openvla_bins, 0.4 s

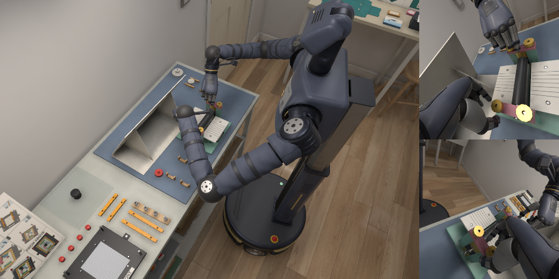R 14 -191 1414, -4 57 82, -7 82 -57, 19, tips 14 22 125, 15 70 125, 6 43 74, -10 40 66, -22 39 60. L -105 -71 1324, -3 58 82, 19 81 -56, 20, tips 16 -21 125, 15 -69 125, 7 -43 74, -10 -40 66, -21 -39 59. Base. Camera 1194, 4 -57 -82

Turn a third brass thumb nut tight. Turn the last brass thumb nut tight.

102 126 129 128 128 128 45 127 127 128 128 128 128 128 128 128 128 128 128 128 128 128 154 125 132 128 128 128 46 127 128 127 128 128 128 128 128 128 128 128 128 128 128 128 128 128 128
